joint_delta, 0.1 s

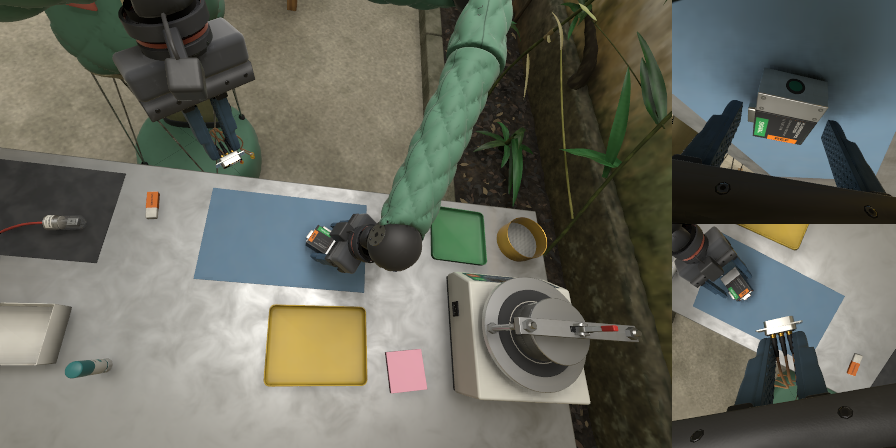R joints 110 2 -75 93 -84 96 -118, 618 299 342, 24 15 -96, 53 -85 0, 17. L joints -49 113 37 103 132 -79 75, 654 465 30, -29 -41 -86, 82 -58 0, 72. Torso joints 458. Camera 852 374 693, -33 16 -93, 7 99 14

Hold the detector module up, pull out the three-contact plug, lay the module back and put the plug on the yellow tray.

R500500500500500500500483
